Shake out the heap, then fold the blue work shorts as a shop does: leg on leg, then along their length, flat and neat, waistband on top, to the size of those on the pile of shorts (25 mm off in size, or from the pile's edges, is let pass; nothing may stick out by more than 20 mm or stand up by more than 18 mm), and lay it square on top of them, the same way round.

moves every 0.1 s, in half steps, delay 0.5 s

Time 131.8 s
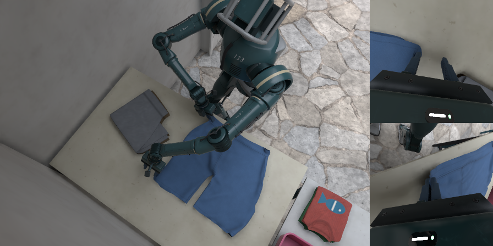C568 R522869404538588470573452451003e460794477 L441868335473595482418487555051e524785347

L500512500
L500512500
L498512500
L500500500
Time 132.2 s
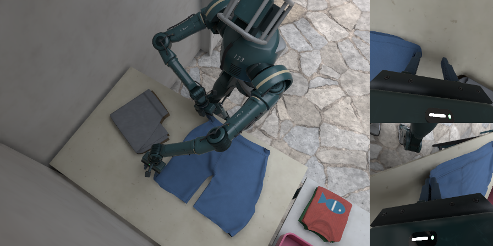C568 R522869404538588470573452451003e460794477 L441871335473595482418487555051e523786348

hold
hold
hold
hold
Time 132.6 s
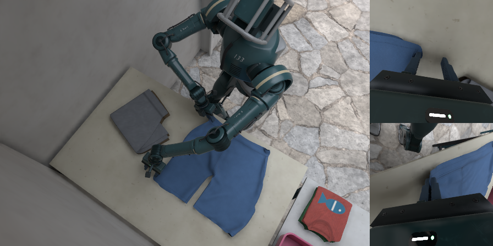C568 R523869404537588470573452451003e460794477 L441873335473595481417487555051e523788349

hold
hold
L498502498
L494502498
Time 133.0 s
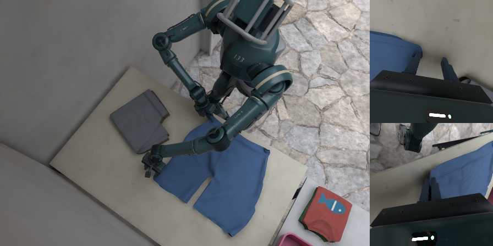C568 R522869404538588470573452451003e460794477 L441872335473595482418488555051e523788349

L490502500500498502500
L486504502498498502500
L482502504498500502500
L480502506
L480504504498500502500
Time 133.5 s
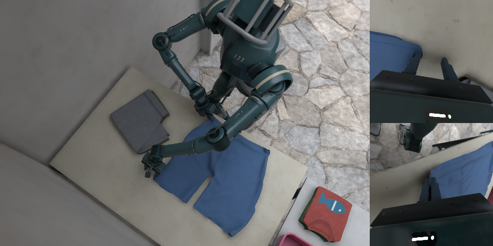C568 R522869404538588470573452451003e460794477 L440872334473595482417487555052e523788349

L482504502498500504500
L480502500498500504500
L480502500498500504500
L480504500
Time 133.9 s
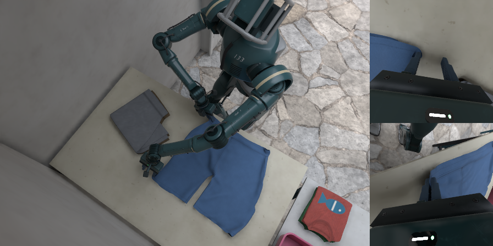C568 R522869404538588470573452451003e460794477 L437872335473594480417487555052e520790353

L482502502498500504500
L482502502498500504500
L480502504496500506500
L484502504
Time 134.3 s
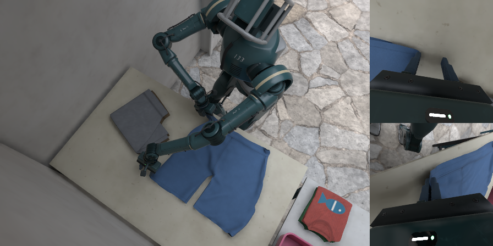C568 R522869404537588470573452451003e460794477 L433872335471593479417487555052e518792358

L488502504498500504500
hold
hold
hold
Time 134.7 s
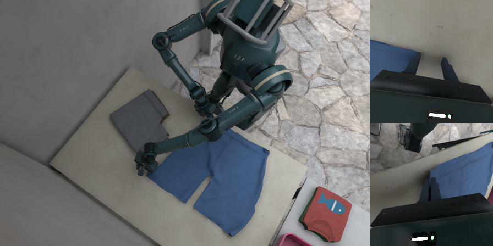C568 R522869404538588470573452451003e460794477 L430872335469592477418486555052e515794363

hold
L498494500
L498484500500498500500
L500476500498498496500
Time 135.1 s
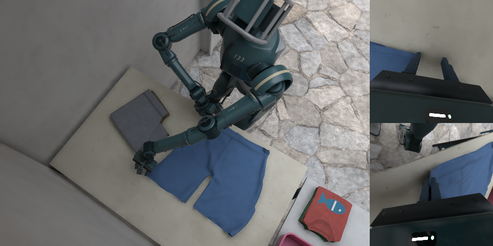C568 R522869404538588470573452451003e460794477 L428872336468591476418485555052e514795364

L506474500496500494503
L514476498494500492500
L522480492494500492500
L532486490494500490500
L540488489494500490503
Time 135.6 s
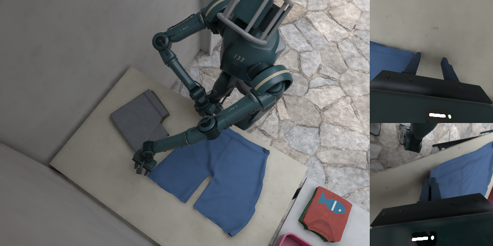C568 R522869404538588470573452451003e460794477 L428869336469592475417487554053e514793363

L538492488494500492500
L530496490496500494500
L518500494
L506500498
